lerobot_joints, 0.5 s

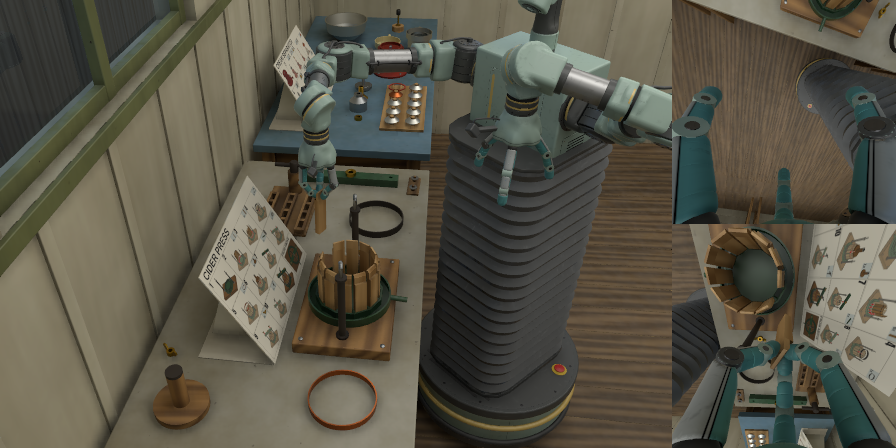R joints 96 32 -92 82 -122 113 -94, 570 -193 1029, 0 0 -100, 28 -96 0, 2, tips 0 -13 146, 4 5 145, -6 5 144. L joints 127 47 -96 111 -103 126 -69, 399 231 1211, 0 0 -100, 0 -100 0, 142, tips 0 82 147, 71 -41 147, -71 -41 147. Torso joints 396. Base. Camera 1344 901 1926, -48 -64 -60, -79 62 -2
{"right_j1.pos": 96.3, "right_j2.pos": 32.2, "right_j3.pos": -91.8, "right_j4.pos": 82.0, "right_j5.pos": -121.8, "right_j6.pos": 112.6, "right_j7.pos": -93.5, "right_grip.pos": 1, "right_thumb_x.pos": 0.0, "right_thumb_y.pos": -12.8, "right_thumb_z.pos": 145.6, "right_index_x.pos": 4.5, "right_index_y.pos": 4.6, "right_index_z.pos": 144.9, "right_middle_x.pos": -5.8, "right_middle_y.pos": 4.7, "right_middle_z.pos": 144.1, "left_j1.pos": 127.2, "left_j2.pos": 47.4, "left_j3.pos": -95.7, "left_j4.pos": 110.8, "left_j5.pos": -103.4, "left_j6.pos": 126.3, "left_j7.pos": -69.4, "left_grip.pos": 100, "left_thumb_x.pos": 0.0, "left_thumb_y.pos": 82.0, "left_thumb_z.pos": 146.6, "left_index_x.pos": 71.1, "left_index_y.pos": -41.0, "left_index_z.pos": 146.5, "left_middle_x.pos": -71.1, "left_middle_y.pos": -41.0, "left_middle_z.pos": 146.5, "t1.pos": 395.6, "forward.pos": 0.0, "left.pos": 0.0, "turn_left.pos": 0.0}

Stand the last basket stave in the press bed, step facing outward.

{"right_j1.pos": 96.1, "right_j2.pos": 25.7, "right_j3.pos": -91.5, "right_j4.pos": 76.4, "right_j5.pos": -122.1, "right_j6.pos": 112.4, "right_j7.pos": -89.8, "right_grip.pos": 16, "right_thumb_x.pos": 0.0, "right_thumb_y.pos": 10.9, "right_thumb_z.pos": 131.0, "right_index_x.pos": -21.4, "right_index_y.pos": -12.4, "right_index_z.pos": 122.0, "right_middle_x.pos": 19.1, "right_middle_y.pos": -11.0, "right_middle_z.pos": 122.6, "left_j1.pos": 127.2, "left_j2.pos": 47.4, "left_j3.pos": -95.6, "left_j4.pos": 110.9, "left_j5.pos": -103.4, "left_j6.pos": 126.3, "left_j7.pos": -69.3, "left_grip.pos": 100, "left_thumb_x.pos": 0.0, "left_thumb_y.pos": 82.0, "left_thumb_z.pos": 146.6, "left_index_x.pos": 71.1, "left_index_y.pos": -41.0, "left_index_z.pos": 146.5, "left_middle_x.pos": -71.1, "left_middle_y.pos": -41.0, "left_middle_z.pos": 146.5, "t1.pos": 395.6, "forward.pos": 0.0, "left.pos": 0.0, "turn_left.pos": 0.0}
